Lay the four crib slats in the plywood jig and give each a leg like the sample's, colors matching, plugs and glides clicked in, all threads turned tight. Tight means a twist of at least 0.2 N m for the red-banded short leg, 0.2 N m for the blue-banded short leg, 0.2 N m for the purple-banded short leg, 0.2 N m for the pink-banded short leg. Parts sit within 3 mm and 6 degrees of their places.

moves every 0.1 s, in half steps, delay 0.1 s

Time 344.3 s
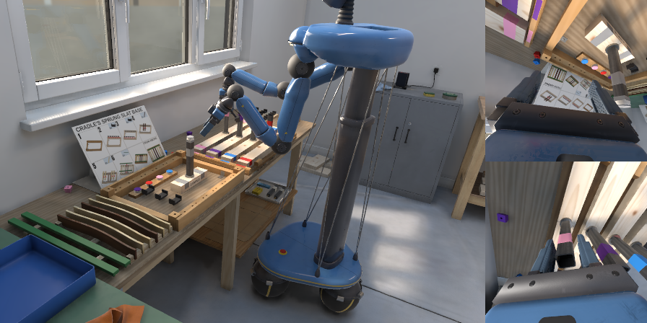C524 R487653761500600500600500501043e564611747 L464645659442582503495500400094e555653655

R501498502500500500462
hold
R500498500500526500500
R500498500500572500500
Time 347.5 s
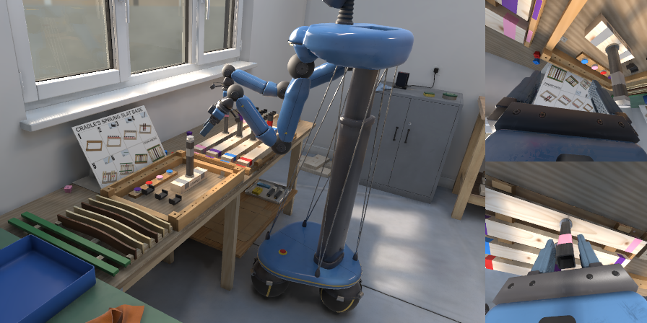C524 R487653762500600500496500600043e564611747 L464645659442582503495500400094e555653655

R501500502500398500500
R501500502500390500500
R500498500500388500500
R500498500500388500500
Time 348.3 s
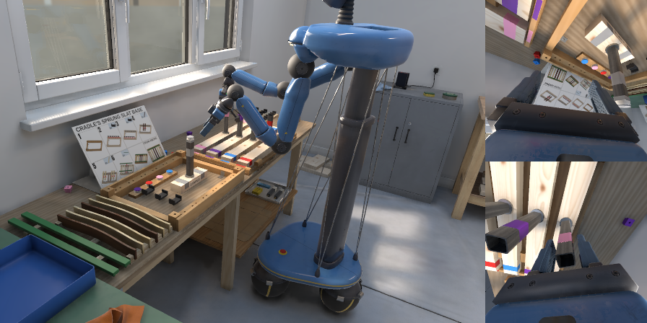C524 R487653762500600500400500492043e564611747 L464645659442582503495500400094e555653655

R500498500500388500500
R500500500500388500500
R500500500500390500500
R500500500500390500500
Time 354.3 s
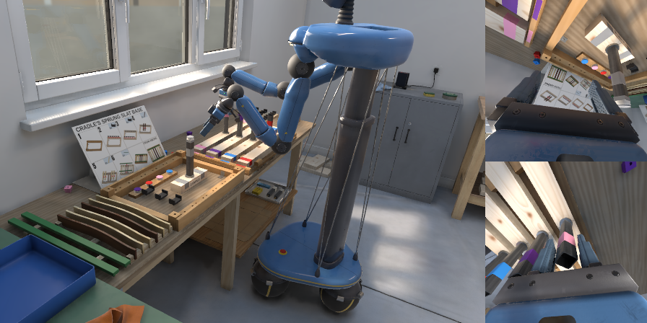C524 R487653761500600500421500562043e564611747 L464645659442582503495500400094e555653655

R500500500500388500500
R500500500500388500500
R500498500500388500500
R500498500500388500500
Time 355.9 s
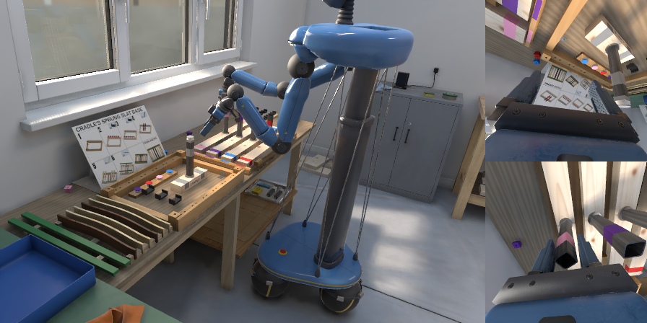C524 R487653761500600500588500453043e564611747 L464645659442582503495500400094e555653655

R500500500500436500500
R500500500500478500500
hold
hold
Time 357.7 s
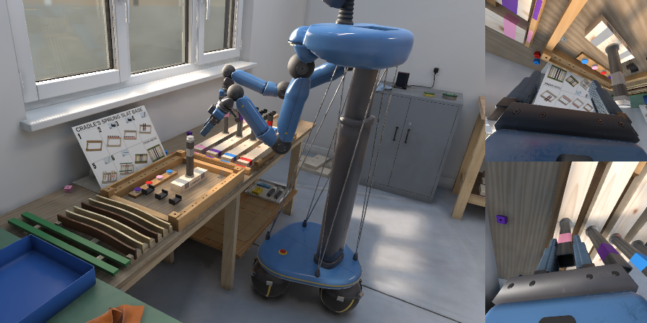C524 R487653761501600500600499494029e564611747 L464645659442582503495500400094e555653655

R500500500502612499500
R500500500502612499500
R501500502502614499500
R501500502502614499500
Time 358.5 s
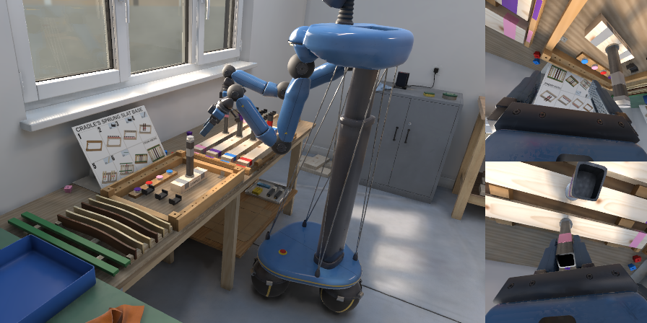C524 R487653761500600500481500402029e564612747 L464645659442582503495500400094e555653655

R503500501501614497500
R503500501501614497500
R503500501501614497500
R503500501501614497500
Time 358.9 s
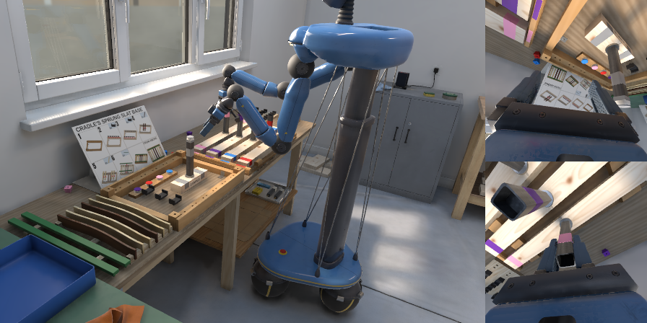C524 R487653762500600500419500441029e564612747 L464645659442582503495500400094e555653655

R503500501501612497500
R503500501501598497500
R503498501499574498500
R503498501499546498500
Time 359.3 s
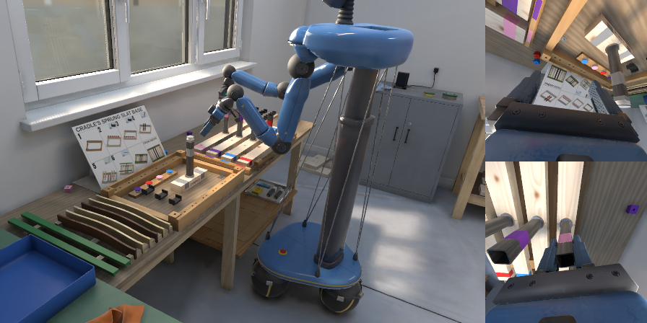C524 R487654762500600500403500522029e564612747 L464645659442582503495500400094e555653655

hold
R502498499499508498500
hold
hold
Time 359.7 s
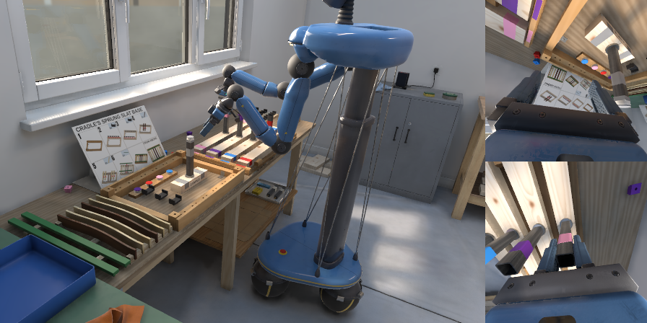C524 R487654762500600500412500547029e564612747 L464645659442582503495500400094e555653655

R503498501499506498514
hold
hold
hold
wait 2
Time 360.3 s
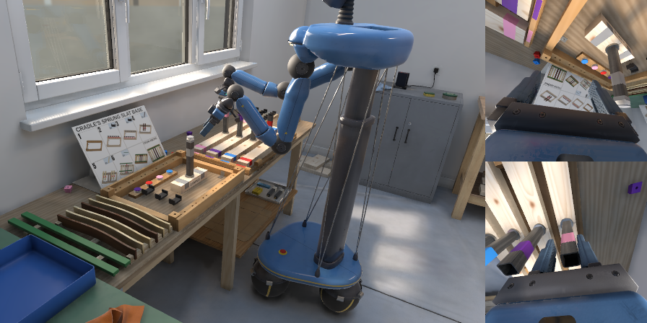C524 R487653761500600500412500548042e564612747 L464645659442582503495500400094e555653655

hold
hold
R499500498
hold
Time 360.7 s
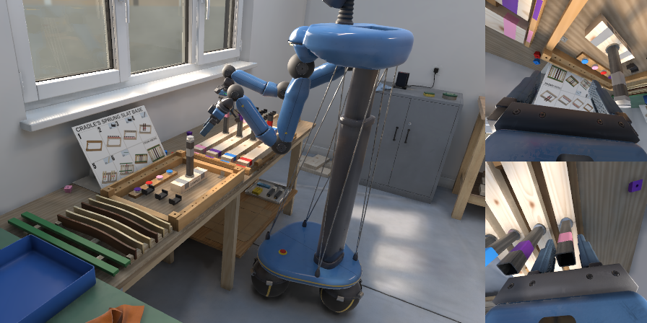C524 R487653762501600499413501549043e564611747 L464645659442582503495500400094e555653655

hold
R500480500 L479502492497508495460
R500460500 L455504483492518491460
R500452500 L428506473488530484460
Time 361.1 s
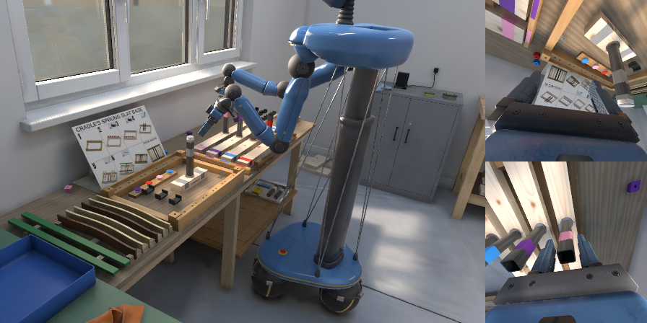C524 R487650762501600499413501549043e564611747 L461645658444583504491498400093e552652655

R498450501 L408508466486540480460
R490450518503498501500 L403504467485542483473
R486456539504496502500 L414500472487538487500
R494470560508494505500 L438496481492528491500
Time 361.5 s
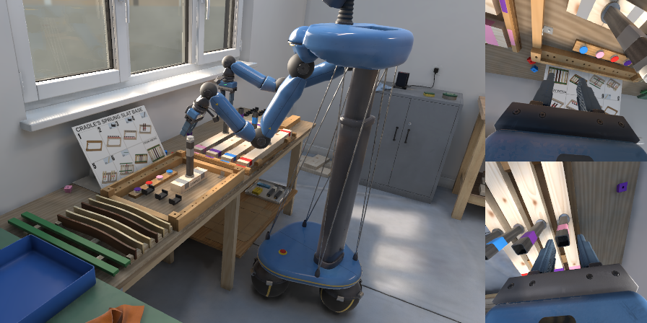C524 R486640764500600501412500548043e561606748 L441647651458590509462491408045e530646652

R509486578513494506500 L461496489494518494500
R534508592517492509500 L483496494
R556528597521490511500 L496498498500502500500
R576538589520488509500
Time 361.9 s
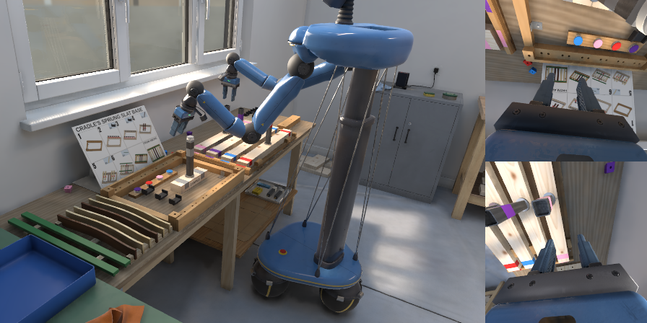C524 R490639782494599511410490543043e563608754 L433646649463592511451490413045e518640649

R591536579520488507500
R602534570521490504500
R609530561519490500500
R613524554518488499500
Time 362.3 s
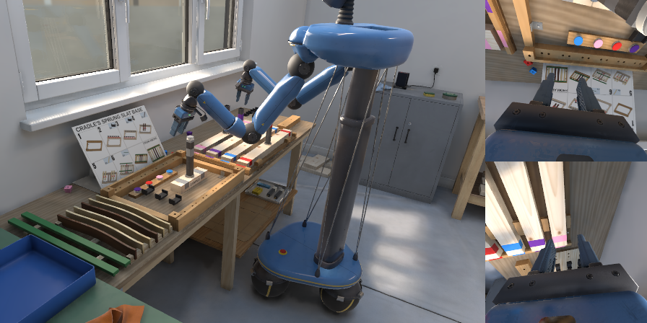C524 R511647799487596525408479532043e580627757 L433646649463592511451491414045e519640649

R617520549517488497500
R620514545514490496500
R621508542514490496500
R621504540515488494500
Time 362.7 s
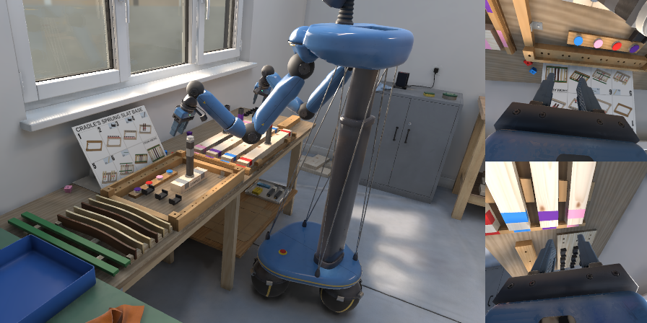C524 R537650810486593535405477521043e599641756 L433646649463592511451491414045e519640649

R622500537514488492500
R624494536513490490500
R625490535510490489500
R624490533510490489500
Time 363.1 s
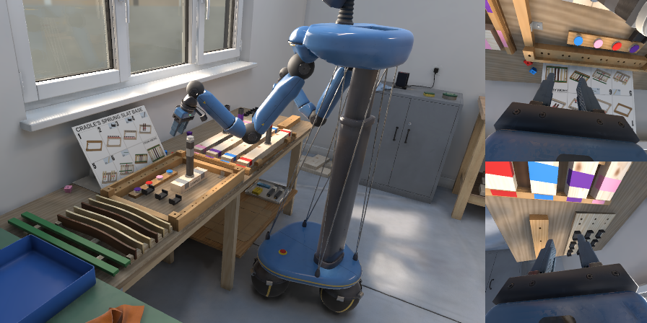C524 R564650818487589543402481510043e616648753 L433646649463592511451491414045e519640649

R623488531510490489500
R625486530511488487500
R626488532511488487500
R624490533512490488500
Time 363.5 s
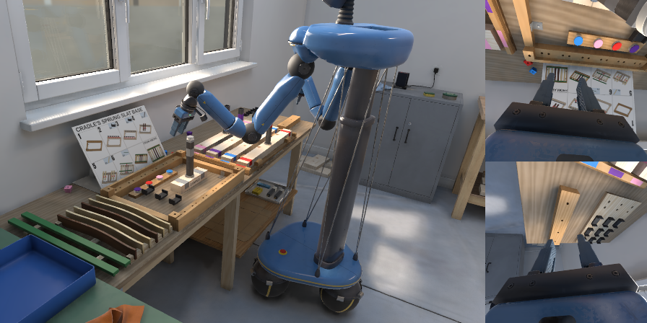C524 R592647825490587549401488500043e628651749 L433646649463592511451491414045e519640649

R623492531512490488500
R615492529510490489500
R601494526508492490500
R577496519507494491500
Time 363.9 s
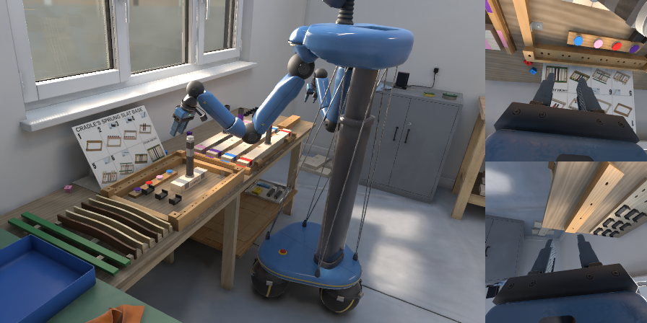C524 R618645832492583555400496492043e636653745 L433646649463592511451491414045e519640649

R550498514506496494500
R524498509
hold
hold
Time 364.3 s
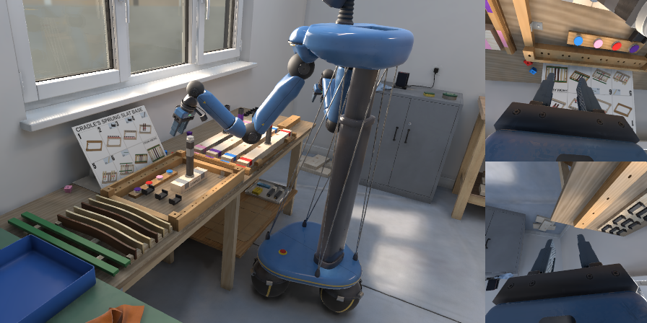C524 R628645834493581558401500489043e638653744 L433646649463592511451491413045e519640649

hold
R500500500
B499501499
B498504498
B496507497
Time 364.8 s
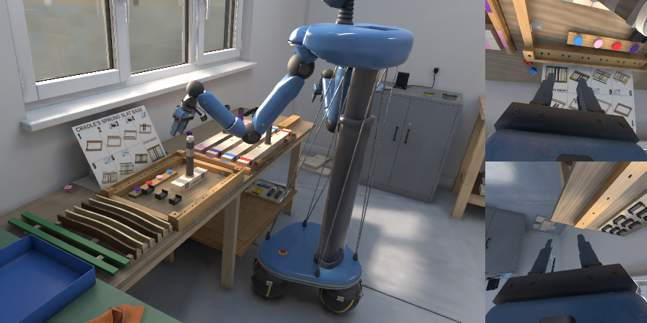C524 R627645834494581558401500489043e638653743 L433646649463592511451490414045e519640649

B494510496
B492513494
B491516492
B489519491
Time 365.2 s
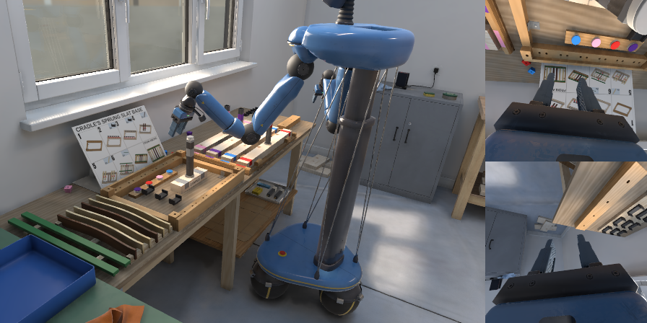C524 R628645830494581558400500490043e638653738 L432646647463592511450490414045e517640646

B488522491
B487524490
L499500498 B485526488
B484529486
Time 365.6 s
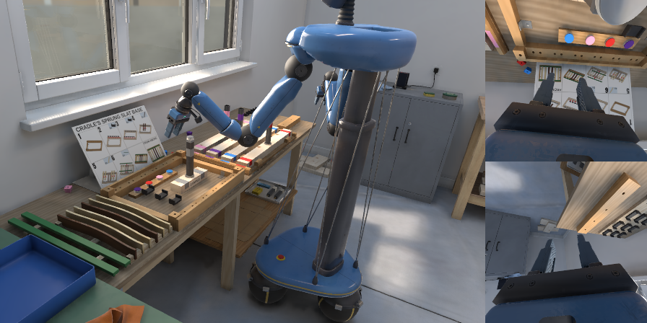C524 R630645818496581558400500493043e637653727 L428646641463592513447490416045e513640638

B483531486
B481533485
B480535484
B479537483
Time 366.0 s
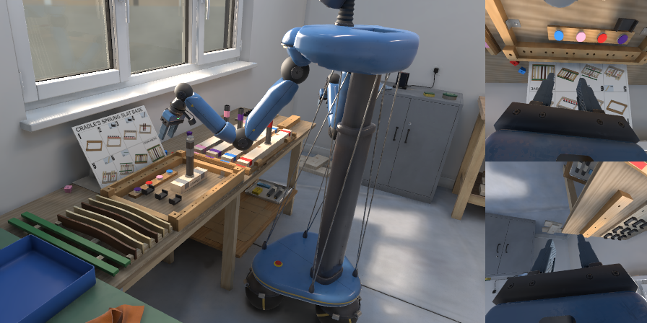C524 R632645805498581558400500497043e635653711 L424646636464592514444490418045e508640627

B478539482
B477541482
B477542481
B476543480
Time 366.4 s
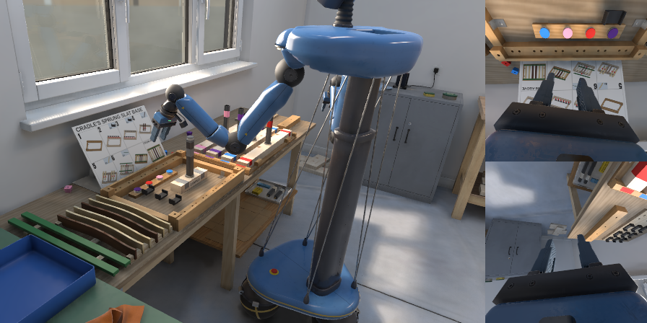C524 R634645785501581558400500503043e632653691 L417646627465592516439490421045e500640614

B476544480
B475546480
B475546479
B474547479
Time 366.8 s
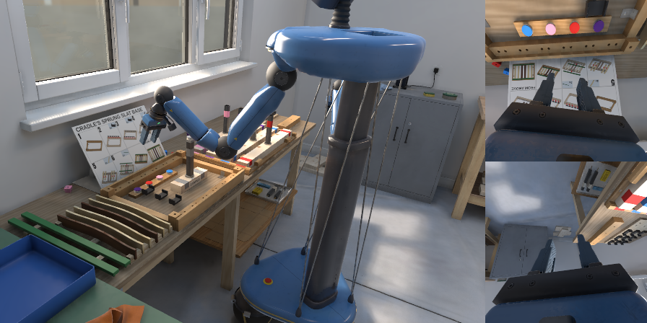C524 R635645759505581558400500509043e627653668 L407646617466592518434490425045e490640600

B474547479
B474547478
B474547478
B474547479
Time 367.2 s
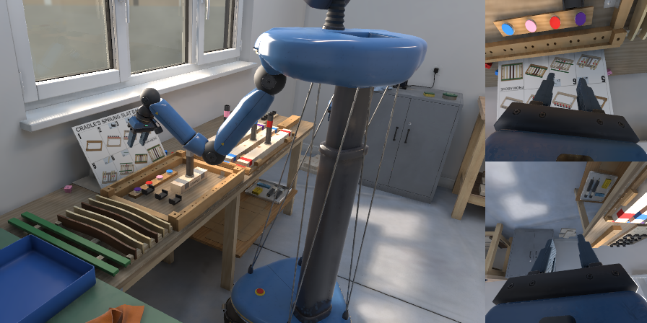C524 R634644734509581557401500516043e620653644 L397646608467592521429491430045e479640585

B474546479
B475546479
B475545480
B475544480
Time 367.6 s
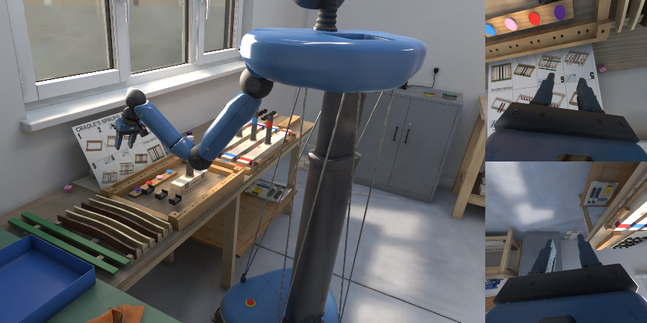C524 R631645710513581557403500523043e611653621 L387646600469592523425491435045e467640572

B476543480
B477542481
B478540482
B478538483
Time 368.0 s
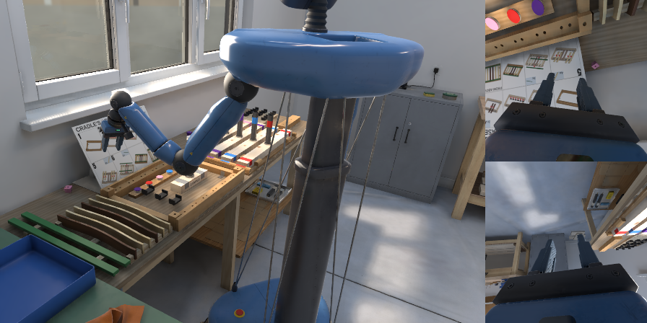C524 R627644688517581556404500528043e602653600 L377646592470592525421491439045e455640560

B479537483
B480535484
B482533485
B483531486
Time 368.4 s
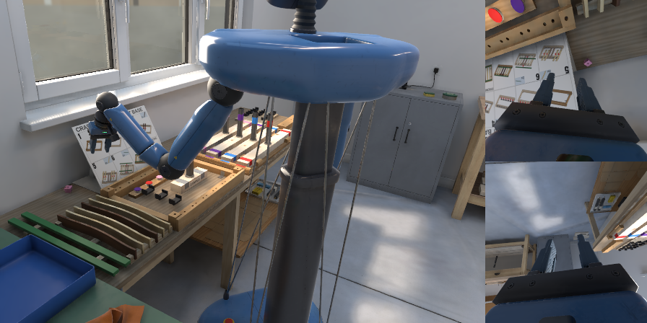C524 R624645671519581555406500533043e593653583 L369646587471592526418491443045e444640550

B484529487
B485526488
B487523489
B488520491
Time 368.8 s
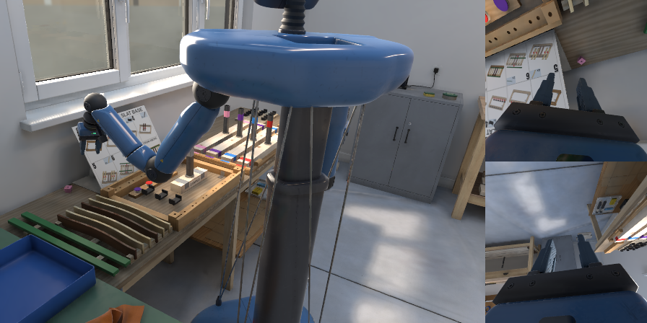C524 R619644654522581554407500537043e586653570 L360646583473592527416491447045e435640543

B490518492
B491515493
B493513494
B495510496
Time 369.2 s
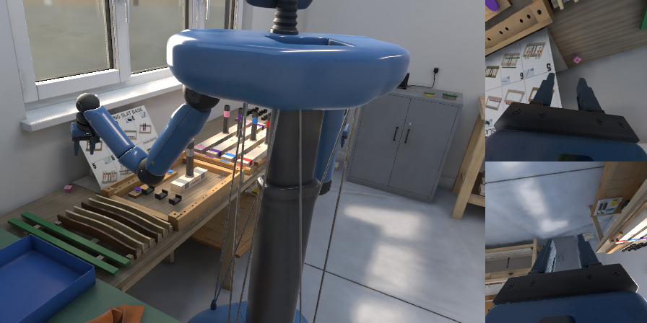C524 R616644645523581553408500540043e581653561 L356646580473592528414491449045e430640538

B496507497
hold
hold
hold
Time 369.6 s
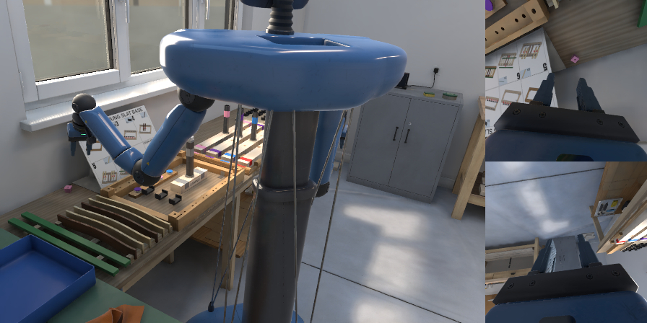C524 R614644641524581553409500541043e578653558 L353646579474592528414491450045e427640537

hold
hold
hold
hold
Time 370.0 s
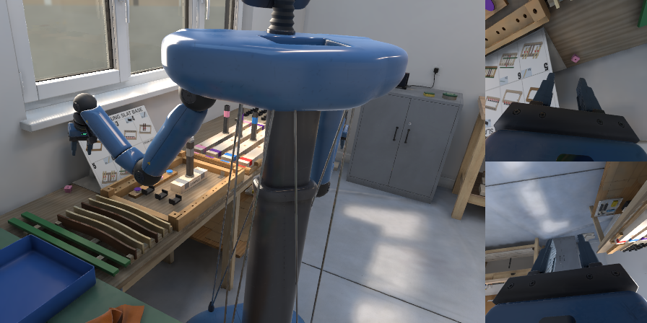C524 R615645642524581553409500541043e579653558 L354646580473592528414490450045e428640537

hold
hold
L489516503498506499500
L476538507497514496500
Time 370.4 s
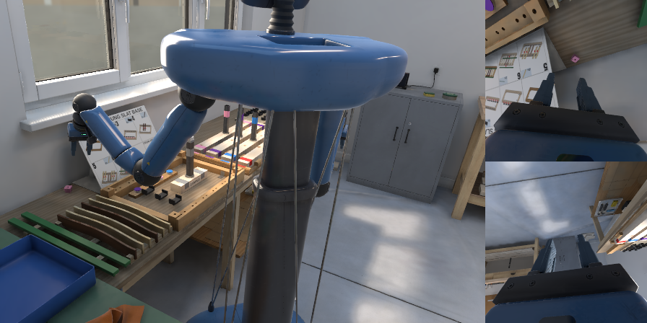C524 R615645642524581553409500541043e579653558 L354646579473592528414491450045e428640537

L460558510497520494500
L452570512495526493500
L452574517495528493500
L454570518497526494500
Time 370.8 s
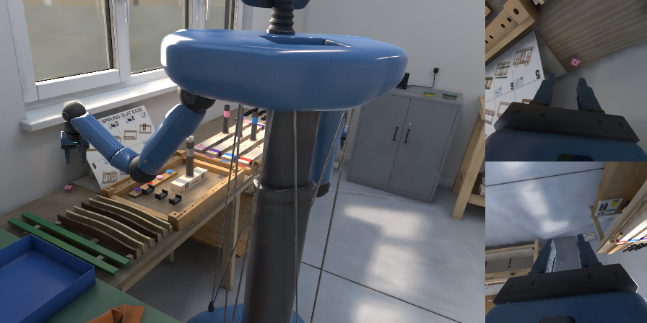C524 R615645642524581553409500541043e579653558 L346658582482594529407493464045e423637537

L459564516497522494500
L463558514498520495500
L466556511500520496500
L472554510499516497500
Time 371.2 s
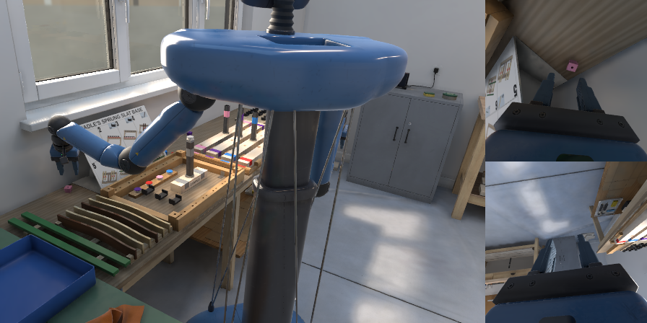C524 R615645642524581553409500541043e579653558 L337673585493595529402498481045e414630540

L482546508498508499500
L492534502500504500500
L497516501
L500504500
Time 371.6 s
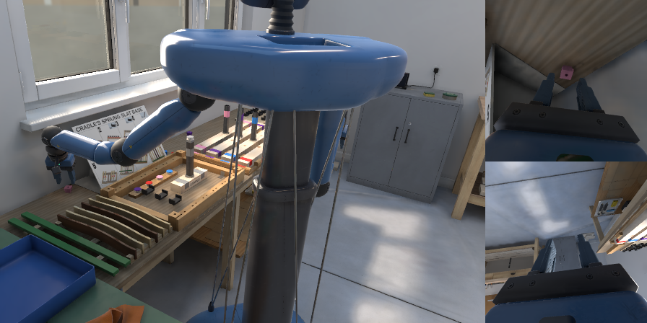C524 R615645642524581553409500541043e579653558 L333684587497596529401500490045e409625541

hold
hold
hold
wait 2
L501512503
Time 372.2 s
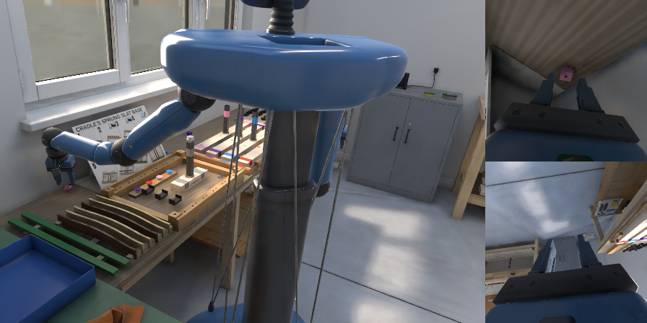C524 R615645642524581553409500541043e579653558 L333684587497596529401500490045e409625541

L499526506500502500500
L500530509
L500528509
L500516504
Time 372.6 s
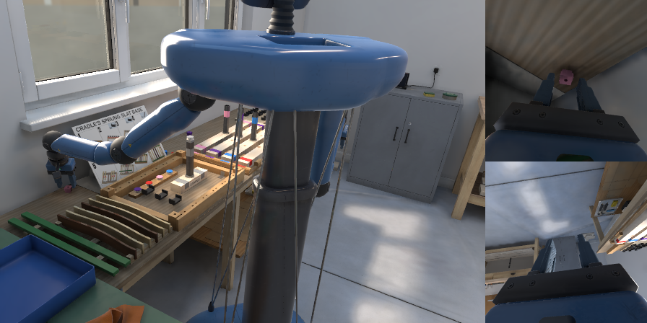C524 R615645642524581553409500541043e579653558 L333689588497596529400500491045e408623542

hold
hold
L500500500500500500460
L500500500500500500460
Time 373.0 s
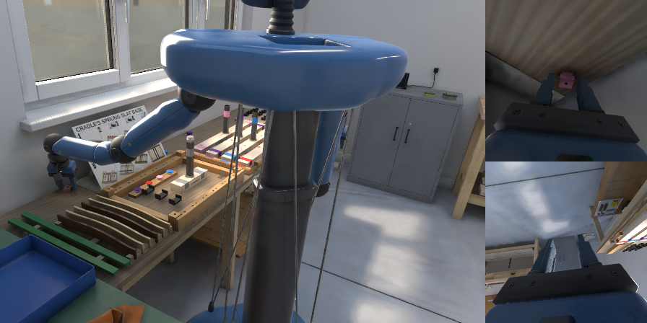C524 R615645642524581553409500541043e579653558 L332691589497596529400500491045e408623543

L500498500500500500460
L500500500500500500461
hold
hold
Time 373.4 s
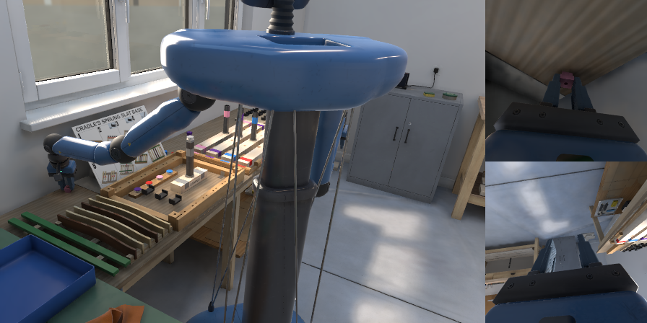C524 R615645642524581553409500541043e579653558 L332691589497596529400500491025e407623543

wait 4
L498500499
hold
hold
hold
L501494498
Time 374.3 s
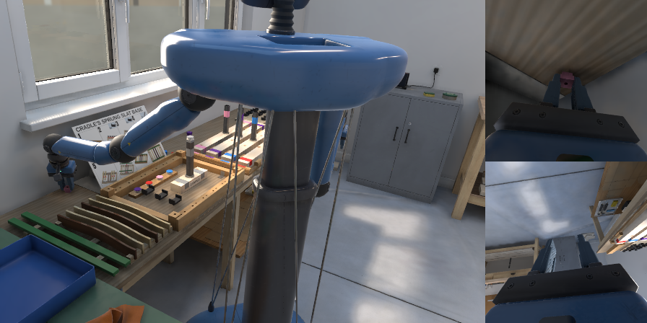C524 R615645642524581553409500541043e579653558 L332691589497596529400500491025e407622543

L502488497
L514476492500498500500
L528466486500494500500
L542464478497490501500
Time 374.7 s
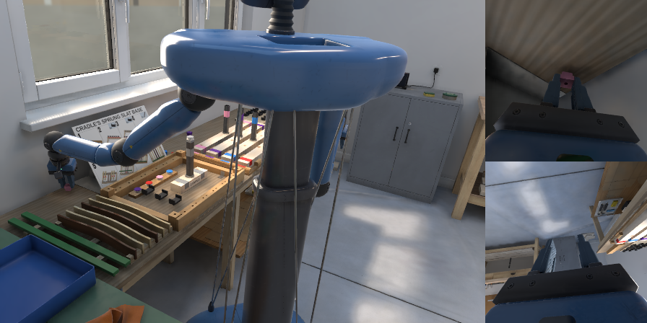C524 R615645642524581553409500541043e579653558 L334687587497596529401500489025e409625542

L551464474497488501500
L559464471498486499500
L564464471497486498500
L574462474497482498500
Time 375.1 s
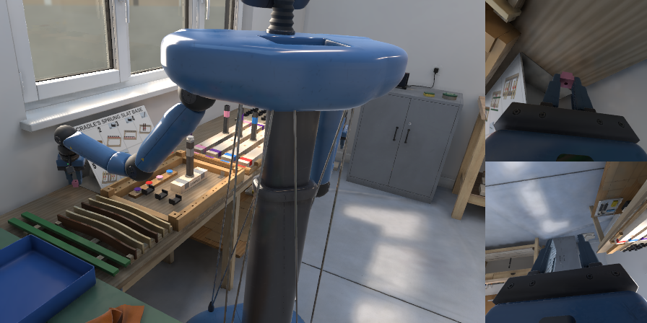C524 R615645642524581553409500541043e579653558 L346679581493596527402499480025e421636537

L583462482498478499500
L589462504498476499500
L592462528498474499500
L584466547500476500500
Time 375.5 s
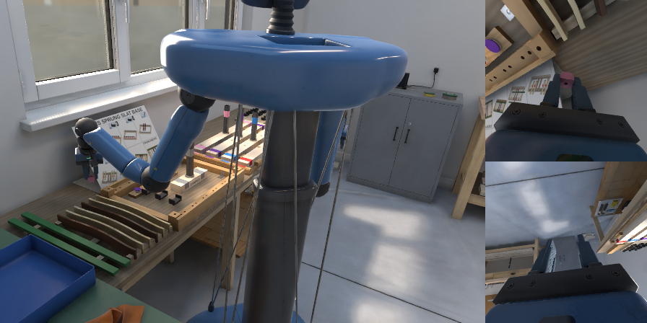C524 R615645642524581553409500541043e579653558 L362672579489596524406498466025e435645534

L573474554501478498500
L554482546501482498500
L535490531501488498500
L516496516
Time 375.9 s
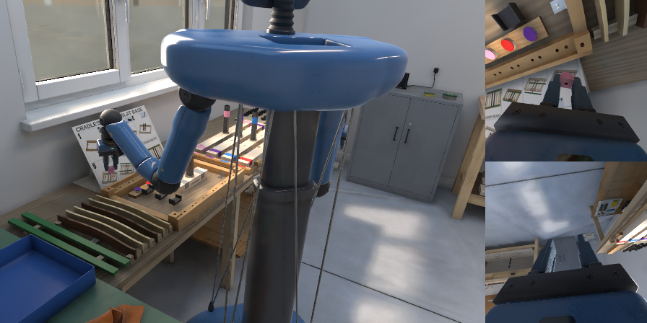C524 R615645642524581553409500541043e579653558 L377665589485596522413498450025e444647536

hold
hold
hold
R500496500 L500494500
R500484500e500484500 L500482500e501484498
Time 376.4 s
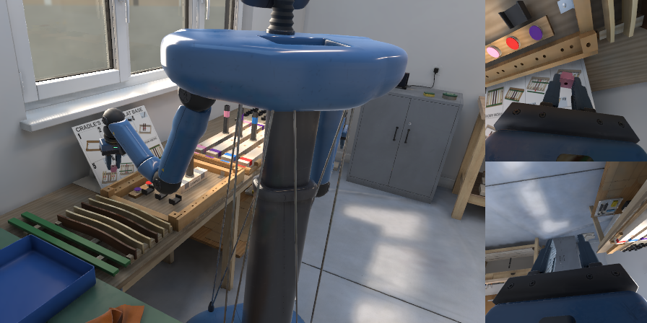C524 R615645642524581553409500541043e579653558 L380665591486597522414499448025e444647537

R500466500e498466499 L500466500e503466499
R500454500e501456503 L500454500e500458500
R501448498e504458509 L501448498e497458501
R501452498e503460506 L500452500e499460502
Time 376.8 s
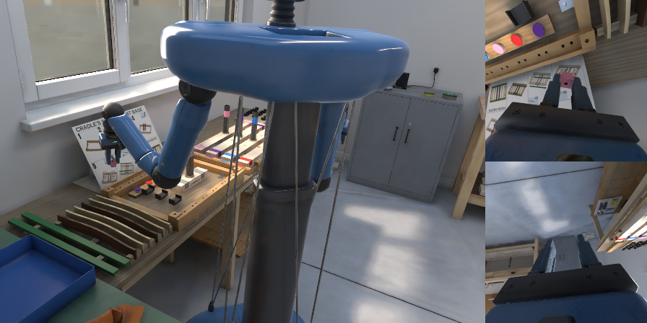C524 R615638642524581553409500541043e579647559 L380658591485596522414499448025e444641537

R500460500e500460500 L500460500e500462500
R500462500e498460499 L500462500e503462499
R500464500e497460496 L500464500e504462497
R500474500e495462488 L500474500e507464495
